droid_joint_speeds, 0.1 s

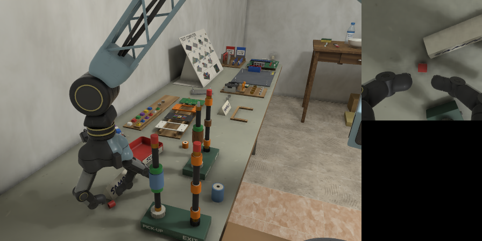R joints -48 54 -10 87 14 39 135, 621 500 36, 0 1 -100, -23 -97 -1, 27, tips 0 -26 158, 30 125 157, 0 24 160, -30 125 157. Torso joints 528. Camera 180 830 499, 51 -74 -43, -82 -57 0

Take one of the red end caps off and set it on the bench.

[-0.01, 0.02, -0.02, -0.01, 0.03, 0.00, 0.07, 0.82, 0.000, 0.000, 0.000, 0.000, 0.000, 0.000, 0.000, 0.000, 0.000, 0.000, 0.000, 0.000, 0.000]
